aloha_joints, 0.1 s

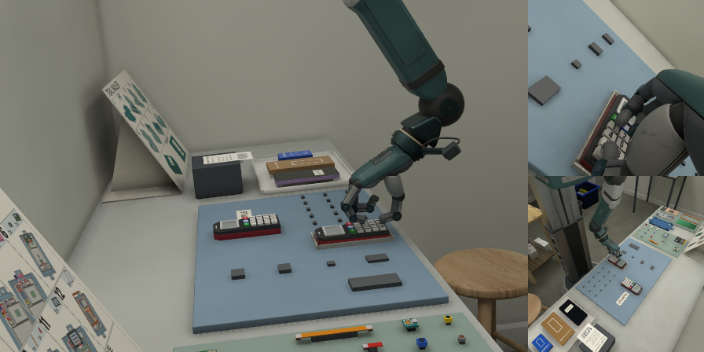R joints -10 96 114 -73 1, 373 70 839, 10 3 -99, 98 15 10, 12, tips 18 28 106, 17 66 108, 6 43 74. Torso joints 951. Camera 462 1191 1249, 8 -96 -26, -99 -5 -9
[-0.169, 1.683, 1.989, -1.282, 0.023, 0.12, 0.018, 0.028, 0.106, 0.017, 0.066, 0.108, 0.006, 0.043, 0.074, 0.951]

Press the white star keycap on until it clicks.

[-0.172, 1.707, 1.963, -1.303, 0.003, 0.12, 0.017, 0.028, 0.107, 0.017, 0.066, 0.107, 0.006, 0.044, 0.074, 0.951]
